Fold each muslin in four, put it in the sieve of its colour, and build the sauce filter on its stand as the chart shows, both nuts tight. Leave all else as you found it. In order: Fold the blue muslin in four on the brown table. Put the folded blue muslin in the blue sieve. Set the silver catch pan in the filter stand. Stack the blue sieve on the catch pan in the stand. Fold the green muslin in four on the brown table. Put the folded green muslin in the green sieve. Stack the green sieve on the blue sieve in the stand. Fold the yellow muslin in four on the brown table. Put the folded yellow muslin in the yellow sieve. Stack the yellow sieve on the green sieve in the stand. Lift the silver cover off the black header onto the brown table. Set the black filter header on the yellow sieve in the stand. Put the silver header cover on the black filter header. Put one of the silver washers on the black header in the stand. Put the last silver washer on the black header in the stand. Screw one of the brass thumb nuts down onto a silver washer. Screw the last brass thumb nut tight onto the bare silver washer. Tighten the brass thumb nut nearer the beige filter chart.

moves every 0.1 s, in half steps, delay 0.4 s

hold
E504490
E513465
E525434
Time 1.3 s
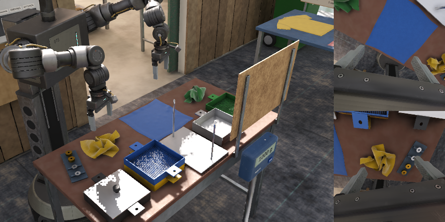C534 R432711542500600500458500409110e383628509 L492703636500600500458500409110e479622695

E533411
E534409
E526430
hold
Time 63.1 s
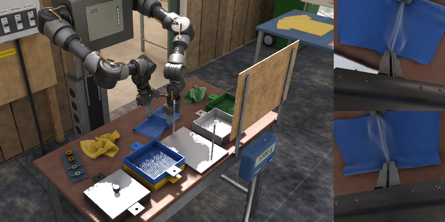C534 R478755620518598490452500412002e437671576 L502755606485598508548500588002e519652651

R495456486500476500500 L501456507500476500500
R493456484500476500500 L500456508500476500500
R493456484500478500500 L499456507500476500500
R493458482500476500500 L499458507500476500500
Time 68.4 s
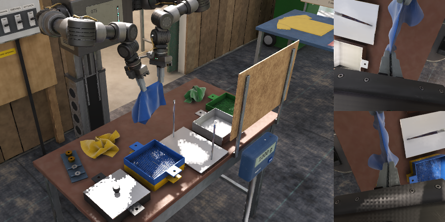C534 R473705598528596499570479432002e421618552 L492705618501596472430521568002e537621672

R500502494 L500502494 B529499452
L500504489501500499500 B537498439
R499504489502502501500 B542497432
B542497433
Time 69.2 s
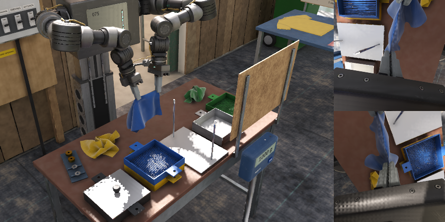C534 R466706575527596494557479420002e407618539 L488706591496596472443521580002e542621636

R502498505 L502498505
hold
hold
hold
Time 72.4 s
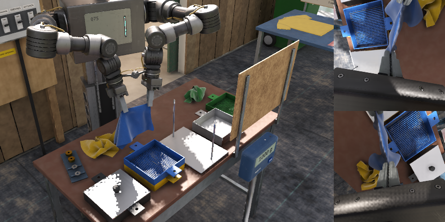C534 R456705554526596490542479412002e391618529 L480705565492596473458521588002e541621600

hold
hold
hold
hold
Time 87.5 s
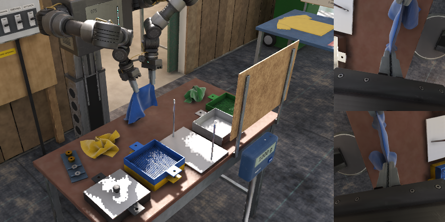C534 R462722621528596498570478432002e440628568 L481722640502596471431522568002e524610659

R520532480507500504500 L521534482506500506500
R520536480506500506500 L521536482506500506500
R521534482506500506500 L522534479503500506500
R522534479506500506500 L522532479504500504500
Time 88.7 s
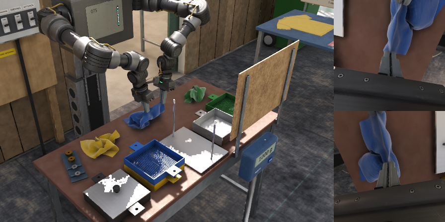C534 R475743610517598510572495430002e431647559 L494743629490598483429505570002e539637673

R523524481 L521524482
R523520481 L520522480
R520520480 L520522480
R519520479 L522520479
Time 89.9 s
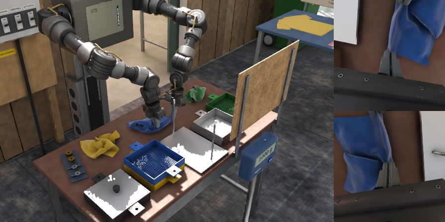C534 R488757598513598513572500431002e433655564 L507757617487598486429500570002e536649671

hold
R500500500503500500522 L500498500500500500522
R499498499503502500500 L500496500
R496494499501502501525 L500494500501498501524
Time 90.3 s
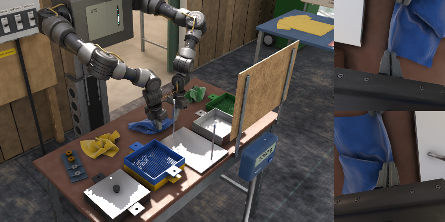C534 R490758596513598513572499430002e434656565 L509758615487598486429500570002e535651670

R493482501497504503500e501480496 L499482504504498499500
R487468504497508506503e503472494 L496472507504500496507
R480460508496510507500e502468493 L491464511506502494500
R473458510496512507500e500470492 L488466517506500494500
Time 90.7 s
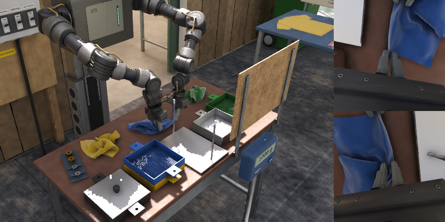C534 R490758596513598514571500430019e434657565 L509758615487598486429500570015e535651670

R467472512496514507500 L484476518506500494500
R462486515496518507500 L481488521506500494500
R449498522496522507500 L476496524506500494500
R437502525497524506500 L470502529506500494500e493494490
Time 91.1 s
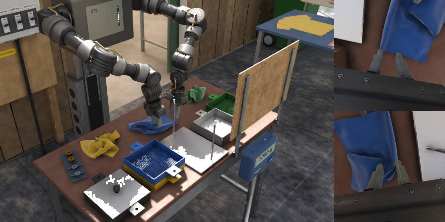C534 R487752597511599511568501426029e434652564 L508752617489599489428500570029e536647669

R425504526497524506500 L466504533504500496500e493498490
R420504527498524507500 L464502535504500496500
R425506529498524507500 L466504531504500496500
R433506526498526507500 L470504529506500497500
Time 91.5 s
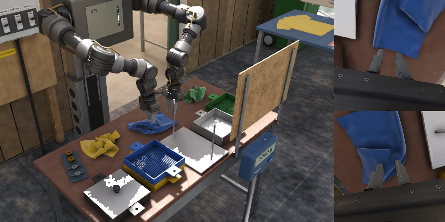C534 R479749600508599507557501418029e433650562 L504750621493599493428500570029e535644668

R447510523497522506500 L476508524506500497500
R460512516497518506500 L481510518504500496500
R469520514496514504500e508512511 L484516515504500496500
R474526511496514504500e508514511 L487522513504500496500
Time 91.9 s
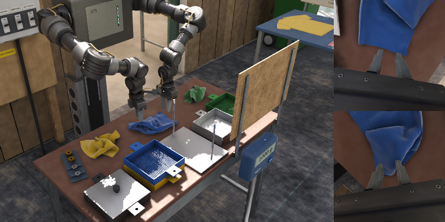C534 R464750605505600505543502410029e429653559 L497751627496600496428500570029e534644666

R484524510497510503500e507518513 L491522508
R489520506499508504500 L494518506501500499500
L499510501
R499504501
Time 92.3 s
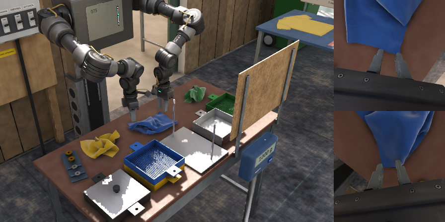C534 R456753609502600502531501405029e428656560 L494753631499600499428500570029e532646664

hold
hold
R500500500
R500504500 L500502500
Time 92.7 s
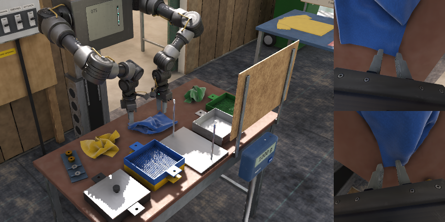C534 R454757610500600501526501404029e429659561 L493757632500600500428500570029e530649662

R500510500 L499508501
R500514500 L497514503
R500516500 L496518501501500499500
R499518501499498499500 L496518501
R499518501 L496516501
R499514501 L497512503
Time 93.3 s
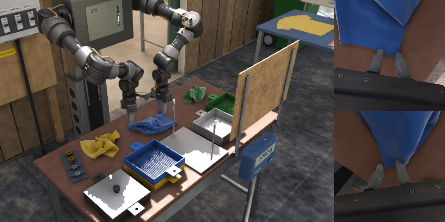C534 R454757610500600501527501404029e429660562 L493757632500600500428500569029e530649662

R500506500 L499506501500502500500
hold
L500500500
hold
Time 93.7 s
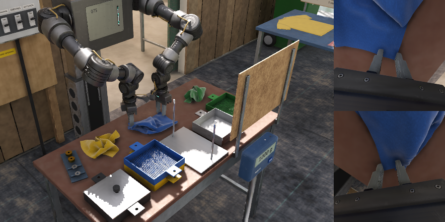C534 R454761610501600500527500404029e429663562 L492761632500600500428500569029e529652662

hold
R500502500 L499502501
L499504501
R500504500 L500504500
R500504500 L500504500
R499506501 L500504500
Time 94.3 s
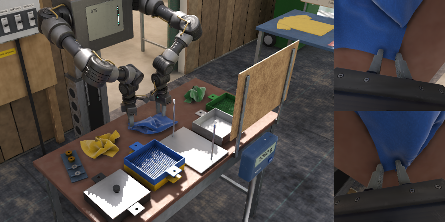C534 R454762610501600500527500404029e429663562 L492761632500600500429500570029e529653662

R499504501500500500492 L500506500500500500492
hold
hold
R500504500
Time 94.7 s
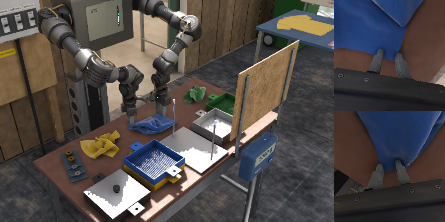C534 R454762610501600500527500404029e429664563 L492762632500600500429500570029e529654662

R500504500501500501492 L500504503500500500490
hold
hold
hold
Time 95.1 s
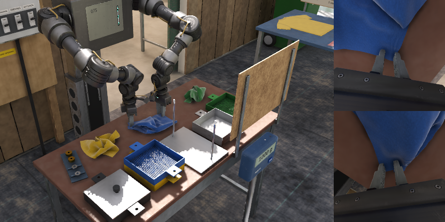C534 R454762610501600500527499404021e429664563 L492762632500600500429500570021e529654662

R499504501500500500493 L500504500501500501494
R499504501500500500493 L500504500501500501494
R499504501501500501495 L500504500500500500495
hold
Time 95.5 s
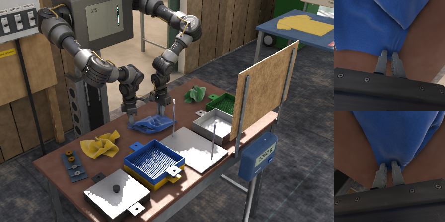C534 R454762610500600500527500404013e429664563 L492762632501600500429501570012e529654662

hold
R500504500500500500500
hold
hold
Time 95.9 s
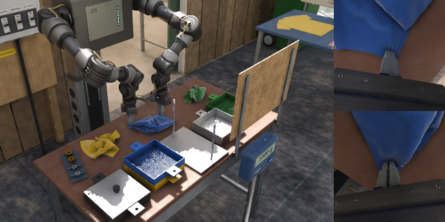C534 R454762610500600500527500404000e429664563 L492762632500600500429500570000e529654662

R499496501 L500494503501498501500
R499488501501500501510 L500486503501498501510
R500486500501502501507 L500486500501498501507
R499490501500502500518 L500490500500500500519
R497494506
R497498508500502500528 L501496499500500500529
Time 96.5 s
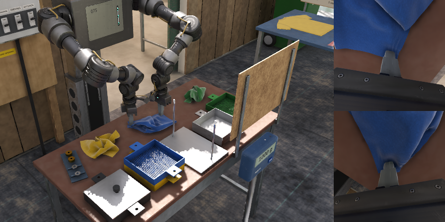C534 R454762610500600500527499404000e429663563 L492762633500600500429500570000e529654662

R498500510
R497500511500502500517 L503500497500500500505
R498502507 L501502499
R499504504 L500506500
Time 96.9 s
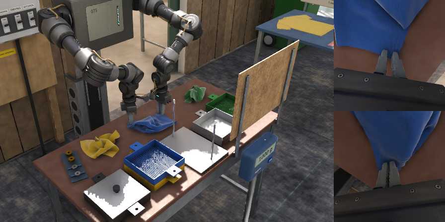C534 R454760610500600500526500404005e429662562 L492760633500600500428500570019e530652662

R500510500 L500510500
R500514500 L500514500
L500510500
hold
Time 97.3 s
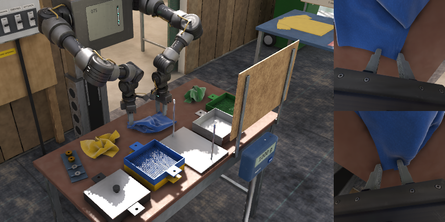C534 R453760612500600500525500403036e430663563 L492760632500600500428499570038e530652662

hold
R497502500
hold
L500502500
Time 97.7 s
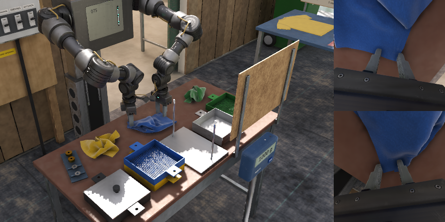C534 R453762612500600500525500403036e430664564 L492762632500600500428500570038e529654662

R500504500 L500504500
L500506500
L500506500
R500506500
L500506500
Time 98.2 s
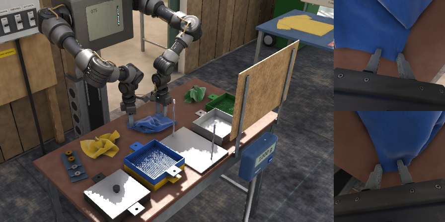C534 R453762612500600500525500403036e429664564 L492762632500600500428500570038e529654662

R500504500501500501496 L500506500501500501497
hold
R500506500
hold
hold
